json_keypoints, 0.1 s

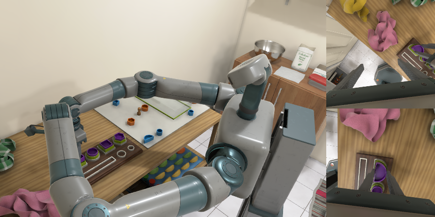R 672 159 80, 0 0 -100, 93 -36 0, 43. L 553 369 226, -1 0 -100, 48 -88 0, 128. Base. Camera 86 917 1023, 23 -78 -58, -93 -36 11
{"right": {"points": [672.0, 159.2, 200.5, 643.1, 170.1, 80.4, 701.8, 147.8, 80.6]}, "left": {"points": [553.9, 369.4, 345.8, 588.4, 304.1, 225.7, 517.8, 434.2, 225.8]}, "base": [0.0, 0.0, 0.000]}

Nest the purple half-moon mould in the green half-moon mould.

{"right": {"points": [671.8, 158.9, 190.3, 647.4, 168.1, 70.2, 696.8, 149.3, 70.4]}, "left": {"points": [554.0, 369.3, 345.7, 588.6, 304.1, 225.6, 517.9, 434.2, 225.8]}, "base": [0.1, 0.0, 0.000]}
